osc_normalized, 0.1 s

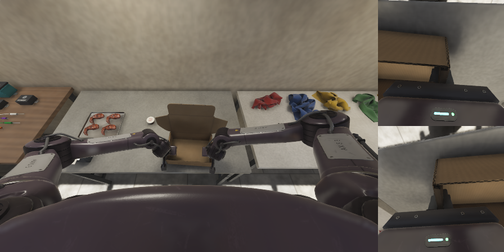R 390 -130 839, 32 -6 -95, 7 100 -4, 10. L 406 119 824, 30 -2 -95, 7 100 0, 9. Base. Head 0 57. Camera 122 -1 1556, 54 0 -84, 0 -100 0

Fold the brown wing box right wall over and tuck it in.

[0.000, -0.001, -0.011, 0.000, 0.000, 0.000, 0.88, 0.000, 0.000, 0.000, 0.000, 0.000, 0.000, 0.88, 0.000, 0.000, 0.000, 0.000, 0.000]
